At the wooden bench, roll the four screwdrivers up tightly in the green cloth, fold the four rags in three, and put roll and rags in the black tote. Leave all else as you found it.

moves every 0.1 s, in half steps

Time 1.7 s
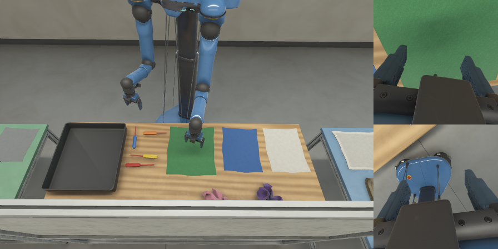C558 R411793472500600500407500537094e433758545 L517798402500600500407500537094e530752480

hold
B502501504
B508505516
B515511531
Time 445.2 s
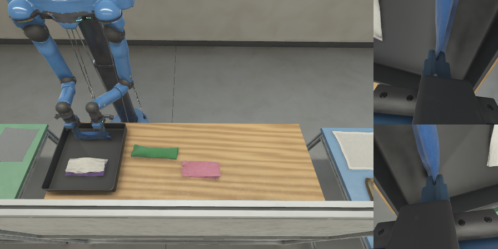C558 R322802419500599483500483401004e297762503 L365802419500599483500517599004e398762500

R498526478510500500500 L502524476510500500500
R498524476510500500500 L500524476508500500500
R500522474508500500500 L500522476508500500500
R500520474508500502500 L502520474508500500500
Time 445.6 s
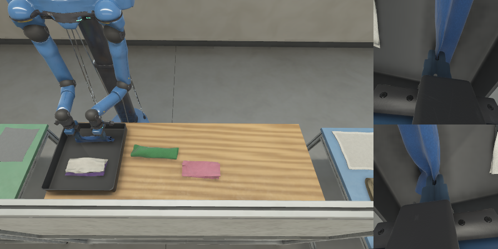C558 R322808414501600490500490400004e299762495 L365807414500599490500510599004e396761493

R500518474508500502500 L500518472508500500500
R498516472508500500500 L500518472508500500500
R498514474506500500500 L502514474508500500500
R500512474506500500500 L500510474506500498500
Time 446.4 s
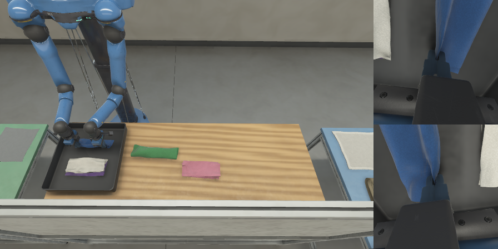C558 R322814402500600500500500400004e302758480 L365814402500600500500500600004e392757478

R500506478504500500500 L500506478504500500500
R498504478504500500500 L500504478504500500500
R498502484504500502500 L500502484504500500500
R500500490 L500500490
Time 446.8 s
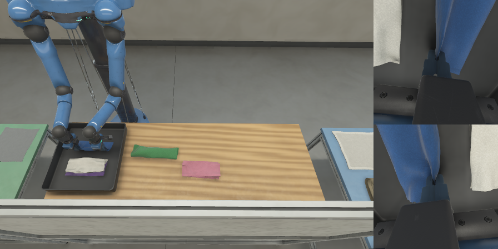C558 R322815398500600503500503400004e303755474 L365815398500600503500497600004e390754472

hold
hold
hold
hold
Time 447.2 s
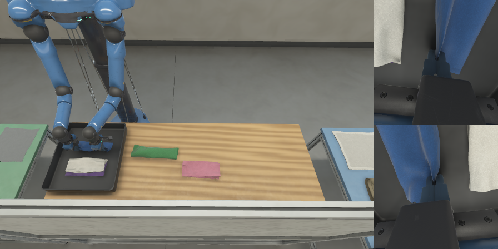C558 R322815397500600503500503400004e303755473 L365815397500600503500497600004e390754471

R498500496500500500514 L500500498500500500514
R498500494500500500524 L500500494500500500524
R500500490 L502500490
R500500488500500500530 L502500488502500498530
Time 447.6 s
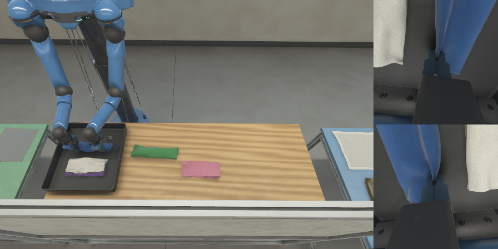C558 R322815396500600503500503400011e303755472 L365815396500600503500497600006e390753470

R500500486 L500500486
R500500486 L498500484500500500500
R500500484 L500500484
R500502484 L500500484
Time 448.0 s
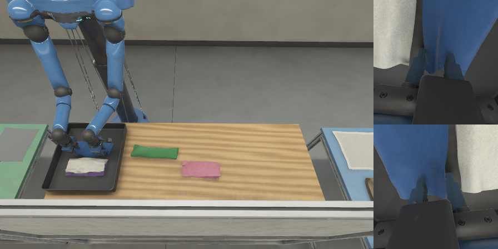C558 R322815393500600503500503400034e304753469 L365815393500600504500496600034e389751467

R500500484 L500500484
R500500486 L500502488
R500500492 L500500492
hold
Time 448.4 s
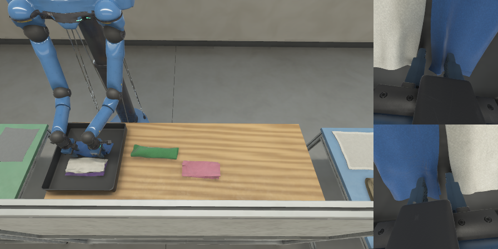C558 R322816390500600503500503400034e304752466 L365815390500600504500496600034e389750464

hold
hold
hold
R502496500 L500498500
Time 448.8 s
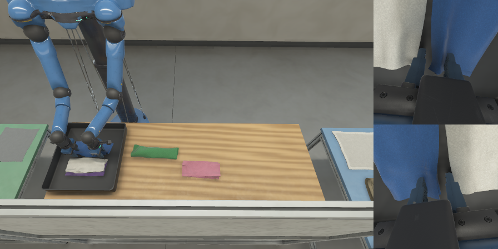C558 R321815390500600503500503400034e304752466 L365815390500600504500496600034e389750464

R502494500 L500494500498500500500
R500484500498502500500 L500484500496498500500
R500474500494502500504 L500474502494498500504
R500464502488500500500 L500462502488500502500
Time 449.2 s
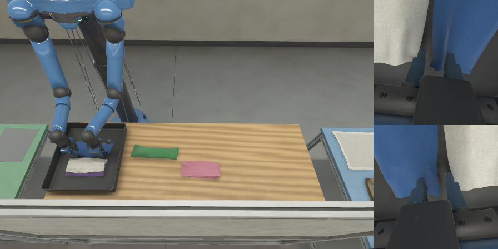C558 R322812390500600501499501400034e304752467 L365812390500600501499499600034e389751466

R500454504484500500510 L500454504482500500510
R502442506478500500500 L502444506478500500500
R504436510474500500500 L506436510474500500504
R508436514472500500500 L510436514472500500500
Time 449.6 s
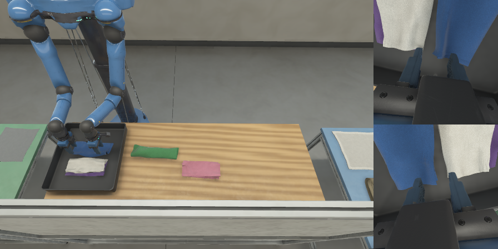C558 R322800391500599485499485401044e303756476 L365800391500599484500516599044e391755475

R510442516474500500500 L512442516474500500500
R508458516480500500500 L512458514480500500500
R506474512488500500500 L508474510488500500500
R504488504 L504488504
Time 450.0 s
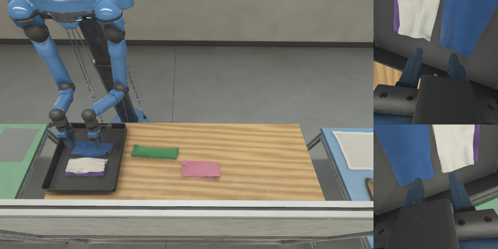C558 R324790394500595470500470405044e302759485 L368790394499595469499531595044e394759484

hold
hold
hold
hold
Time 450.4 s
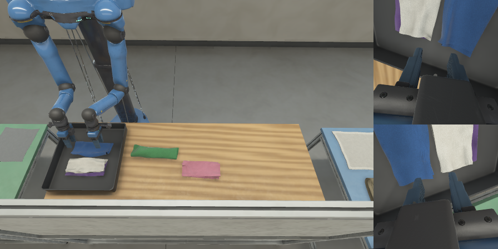C558 R324790394500595470499470405044e302759485 L368790394499595469499531595044e394759484

B500503500
B501508500
B501514500
B502519500
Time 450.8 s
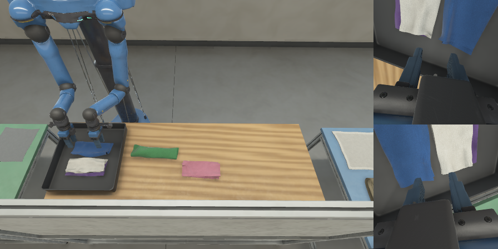C558 R327790394500595470499470405044e305759484 L370790394500595469500531595044e397759483

L506502500500500500500 B503524500
B503529500
L502500500 B503534500
B504538500
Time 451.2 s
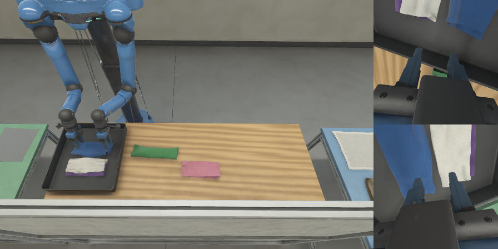C558 R339790392500595470499470405044e318759483 L383790393500595469500531595044e409759482

B504543500
R502500500 B505547500
B505551499
B506554499
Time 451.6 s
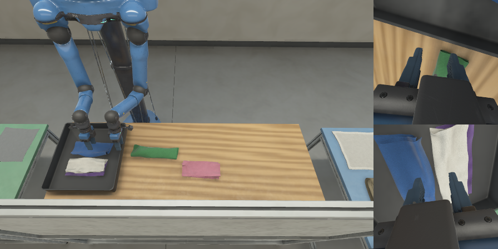C558 R360790390500595470499470405044e338759481 L403790390500595469500531595044e430759480

B505557500
B506560500
B506562500
B507564500
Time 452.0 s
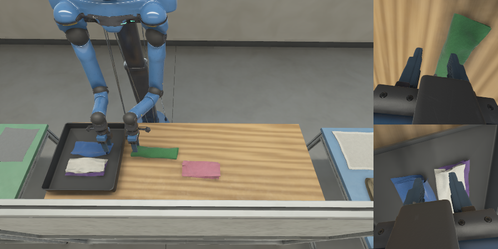C558 R386790388500595470499470405044e364759478 L430790388500595469500531595044e456759477

B507566500
B507567500
B506568500
B506567499
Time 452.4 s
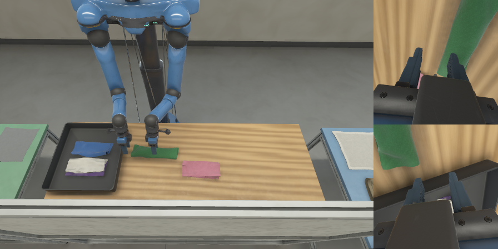C558 R416790385500595470499470405044e394759475 L460790384500595469500531595044e485759474

B507567499
B507567500
B507566500
B506564500
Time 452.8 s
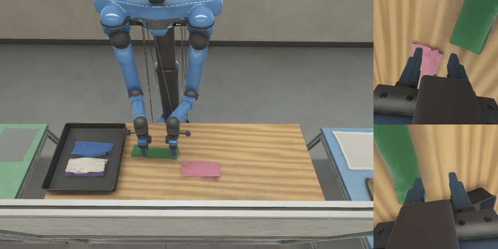C558 R445790382500595470499470405044e423759472 L489790381500595469500531595044e515759471

B506562500
B506560500
B506557499
B505554500
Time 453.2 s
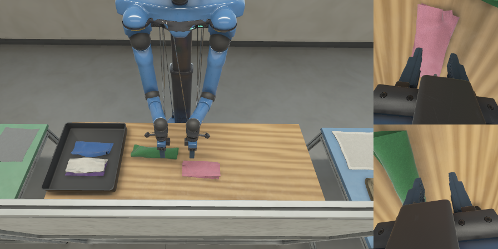C558 R472790379500595470499470405044e450759469 L516790379499595469500531595044e542759468

B505551500
B505547500
B505542500
B504538500
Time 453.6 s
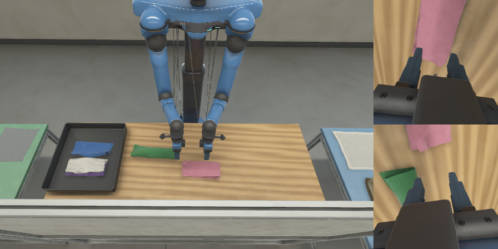C558 R493790376500595470499470405044e471759467 L537790376499595469500531595044e563759466

B503533500
B503528499
B502523500
B502518500
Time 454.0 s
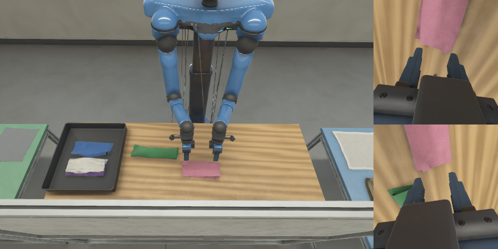C558 R506790375500595470499470405044e484759466 L549790375499595469500531595044e575759464

B501513500
B501508500
hold
hold
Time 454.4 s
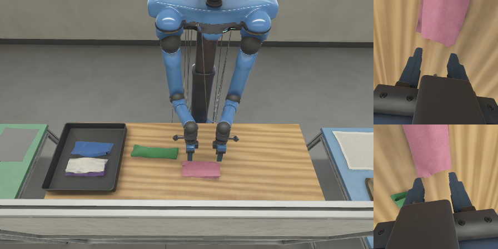C558 R510790375500595470499470405044e488759465 L554790374499595469500531595044e579759464

hold
hold
hold
hold
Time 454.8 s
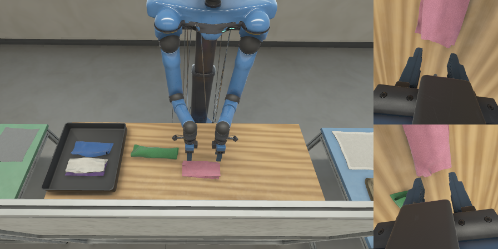C558 R509790375500595470499470405044e487759465 L553790375500595469500531595044e579759464

R500512502504500500500 L500512500504500500500
R498528502508500500500 L496528500508500500500
R496550504514500500500 L494550500514500500500
R494566504518500500500 L492566500520500500500
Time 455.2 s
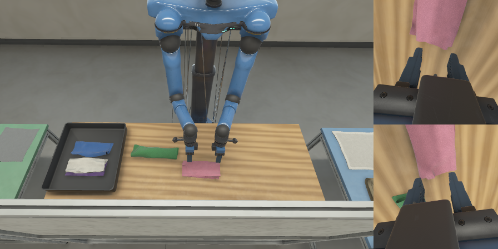C558 R509796375500597476499476403044e488759464 L552796375500597475500525597044e579758462

R494570504522498500500 L492568500522500500500
R496564504522498500500 L494564502522500500500
R498554504516500500500 L494556500518500500500
R498548504512500500500 L496548500512500500500
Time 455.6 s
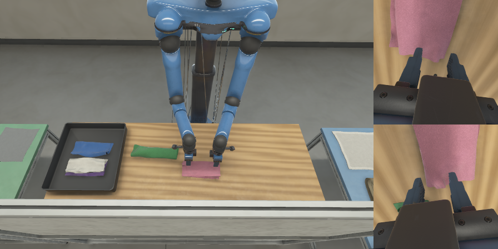C558 R508811376500600491500491400044e488757459 L551811374500600491500509600044e577756455

R498540504510500500500 L498538502510500500500
R498532502508500500500 L498532502508500502500
R500524500 L498524502
R500518500 L500518500500500500500
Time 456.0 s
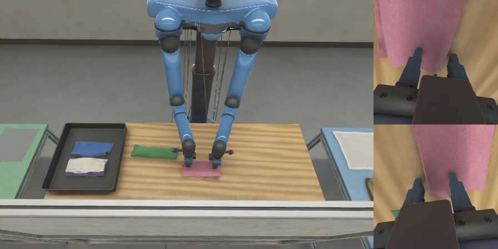C558 R507818376500600497500497400044e488756456 L550818375499600497500503600044e576754452

R502510502 L500510500
R500504502 L500504500
hold
hold
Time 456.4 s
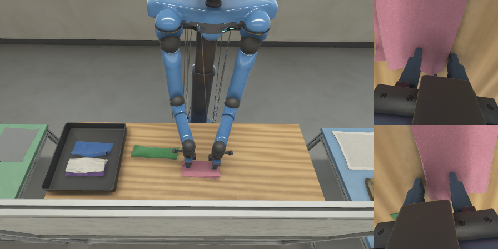C558 R508820377500600496500496400044e488756456 L550820375500600497500503600044e576754452

hold
R500502500 L500502500
R500508500 L500504500
R500510500 L500504500
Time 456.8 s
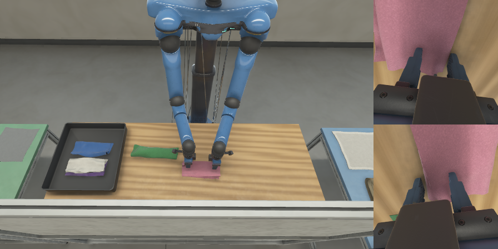C558 R508821376500600496500496400044e488756456 L550821375500600496500504600044e576754452

R500508500
hold
L500502500
R500508500502500500496 L500504498500500500495
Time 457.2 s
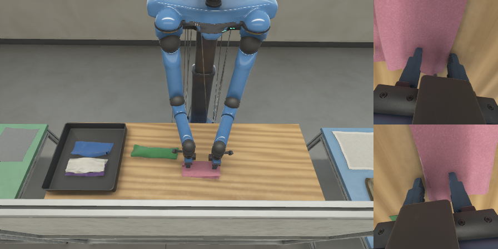C558 R508821376500600496500496400044e488756456 L550821375500600496500504600044e576754452

R500508498 L500504496
R500506496500500500491 L500502494500500500492
R500506496 L500504492498500500500
R500506496500500500495 L500504494498500500493
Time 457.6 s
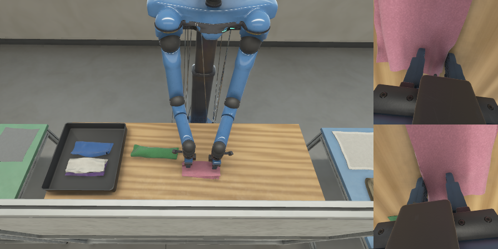C558 R508821375500600495500495400030e489756456 L550821374500600495500505600030e576754452

R500506496 L500504494
R500506496500500500495 L502504494500500500495
R500506494 L502504494
R500506494500500500496 L500506494500500500495
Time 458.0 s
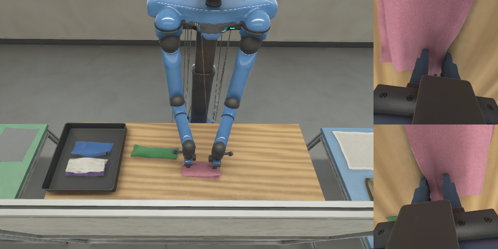C558 R508821374500600494499494400020e489756455 L550821372500600494500506600020e576754451

R500506494 L500506494498500500500
R500506494500500500495 L500504496498500500495
R500506492 L500504494
R500506494500498500494 L500506494500500500494
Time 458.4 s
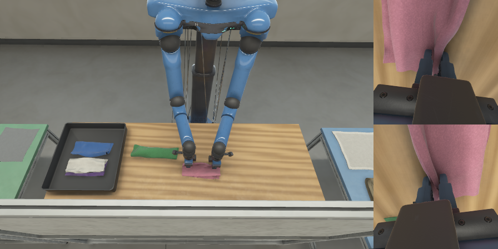C558 R508821373500600493500493400011e489755454 L550821371500600493500507600011e576753451

R500504492 L502506492
R498506492500500500495 L502508494502500500496
R498506492 L500508494
L500506494
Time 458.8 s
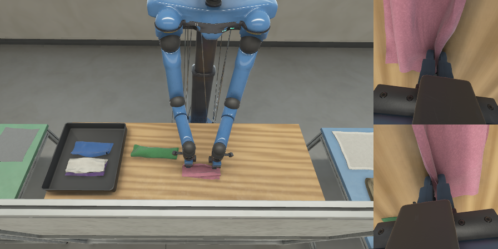C558 R508821372500600493500493400010e489755453 L550821370500600493500507600008e575753449

L500506496500500500500
R498506498500500500496 L500506496500500500497
R498506498 L500506498
L500506498500500500497
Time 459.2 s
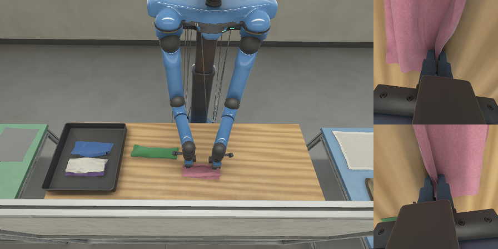C558 R508821372500600492500492400010e489755453 L550821370500600493500507600006e575753449

hold
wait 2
R498504498502500500500 L500504498502500500497
R498500496504500500500 L500500498
R498494494506500500500 L500492494504500500500
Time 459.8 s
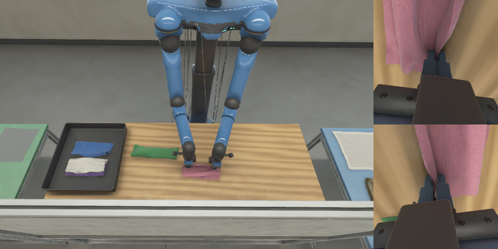C558 R508820372500600494500494400009e489754453 L550820370499600494500506600005e575753449

R500484494506500502497 L500482492506500498500
R500474492506500502497 L500474492508500498500
R498472494506500500497 L500470494506500500500
R498466494 L502466496
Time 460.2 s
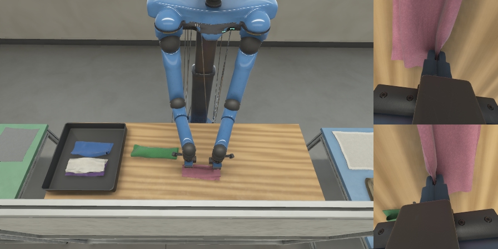C558 R508816370500600498500498400004e490753449 L550815368500600498500502600005e574751445

R500462496496500500500 L502464498496500500500
R500458496490500500500 L500458496488500500500
R500454496484500500500 L500452496484500498500
R500448496482500500500 L500448496482498498500
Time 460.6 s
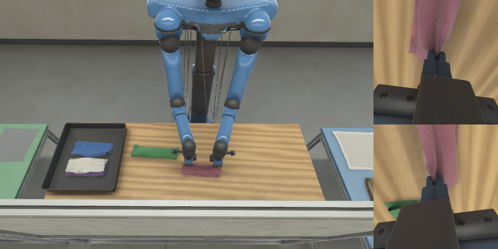C558 R508807369500600491500491400004e489754451 L550806367500600491500509600005e575752448

R498446498480500500500 L500446498480498500500
R500444498480500500500 L502444498480500500500
R502444500480500500500 L502444500480500500500
R502442500480502502500 L502444502480500500500
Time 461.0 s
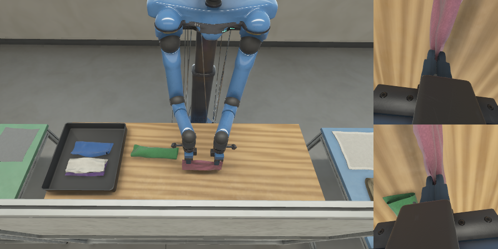C558 R508794368500597477500477403004e488756457 L550794367500597476500524597005e576755454

R502442500480502500500 L504442506480500500500
R504440502480500500500 L504440508480500500500
R504440504480500500500 L504442510482500498500
R504454502486500500500 L504456508486500498500
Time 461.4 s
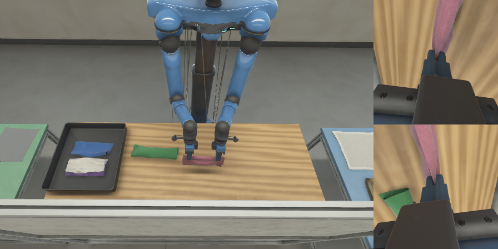C558 R509781369500592462499462408004e488758462 L551781368500592462500538592005e577757460

R502472502492500500500 L504472504490500500500
R500488500 L502486502
R500498500498500500500
hold
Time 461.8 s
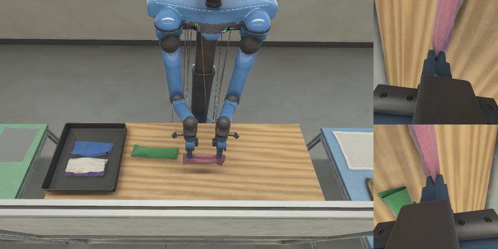C558 R509777369500591458500458409004e488758463 L552777369500591458500542591005e578758461

hold
R498498500 L500500500
hold
hold
